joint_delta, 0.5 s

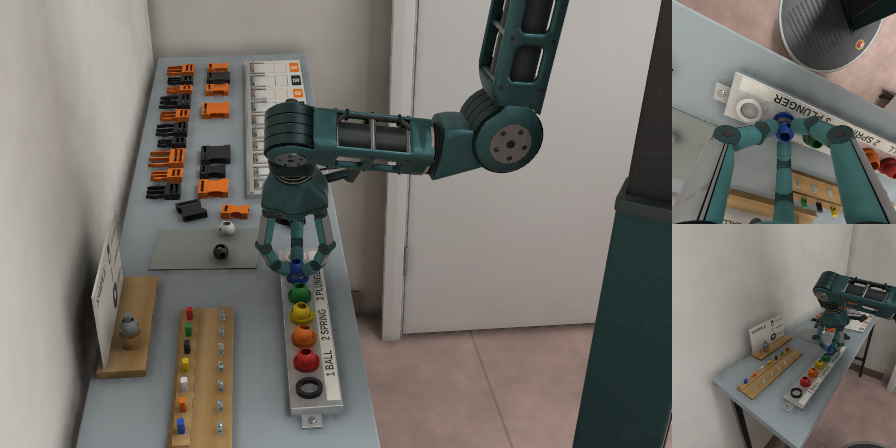R joints -36 -1 101 -41 -103 -90, 349 109 43, 0 0 -100, -46 89 0, 19, tips 0 -17 152, 16 9 152, -16 9 152. Torso joints 769. Base. Camera -186 1033 738, 39 -77 -51, -89 -46 0

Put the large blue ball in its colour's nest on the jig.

R503500481503516511506t500497500i503502500m497502500 B500500500
